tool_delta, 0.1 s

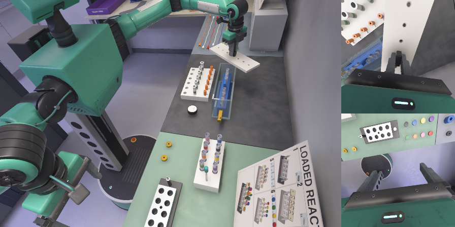R -267 427 149, 0 100 0, -28 0 -96, 110. L 235 568 890, 0 100 0, 86 0 51, 14. Base. Camera 748, -11 74 67, 99 15 0

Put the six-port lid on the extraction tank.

R500500500500500500500 L474465496500500530486 B500500500
